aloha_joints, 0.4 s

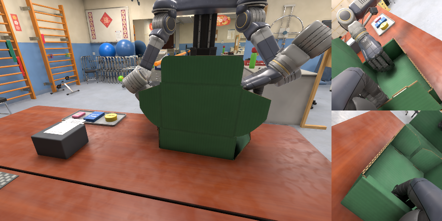R joints 32 34 -52 71 63 -83 -76, 475 -99 732, 0 2 -100, -1 100 2, 42, tips 15 18 124, 21 76 126, 3 76 125, -12 76 122, -28 78 110. L joints 36 46 -44 77 73 -100 -71, 487 154 859, 0 -6 -100, 5 100 -6, 0, tips 14 -40 124, 17 -52 124, 3 -52 125, -13 -53 122, -29 -55 111. Torso joints 536. Base. Camera 1011 24 1052, -90 -22 -38, -24 97 -2
[0.621, 0.807, -0.774, 1.347, 1.281, -1.751, -1.233, 0.00, 0.014, -0.040, 0.124, 0.017, -0.052, 0.124, 0.003, -0.052, 0.125, -0.013, -0.053, 0.122, -0.029, -0.055, 0.111, 0.564, 0.601, -0.912, 1.237, 1.107, -1.451, -1.323, 0.44, 0.015, 0.018, 0.124, 0.021, 0.076, 0.126, 0.003, 0.076, 0.125, -0.012, 0.076, 0.122, -0.028, 0.078, 0.110, 0.536, 0.000, 0.000, 0.000]

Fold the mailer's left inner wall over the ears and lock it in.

[0.530, 0.856, -0.866, 1.405, 1.177, -1.710, -1.066, 0.01, 0.019, -0.071, 0.107, 0.020, -0.037, 0.117, 0.004, -0.043, 0.120, -0.012, -0.046, 0.119, -0.028, -0.048, 0.108, 0.559, 0.600, -0.920, 1.227, 1.089, -1.443, -1.321, 0.46, 0.015, 0.018, 0.124, 0.022, 0.076, 0.126, 0.004, 0.078, 0.127, -0.012, 0.076, 0.122, -0.028, 0.077, 0.110, 0.535, 0.000, 0.000, 0.000]
